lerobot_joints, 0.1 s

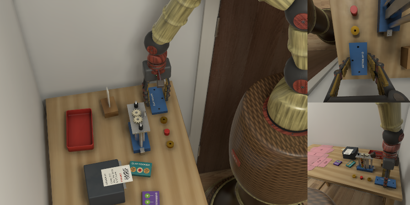R joints 42 14 43 100 0 24 56, 379 -310 23, -1 1 -100, 99 -14 -1, 57. Torso joints 249. Camera 749 713 1359, -21 -59 -78, -95 32 0
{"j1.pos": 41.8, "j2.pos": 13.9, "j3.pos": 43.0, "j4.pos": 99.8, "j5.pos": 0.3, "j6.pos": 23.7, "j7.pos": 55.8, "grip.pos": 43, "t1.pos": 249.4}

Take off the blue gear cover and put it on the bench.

{"j1.pos": 41.8, "j2.pos": 14.0, "j3.pos": 42.9, "j4.pos": 99.6, "j5.pos": 0.5, "j6.pos": 24.0, "j7.pos": 55.6, "grip.pos": 55, "t1.pos": 249.4}
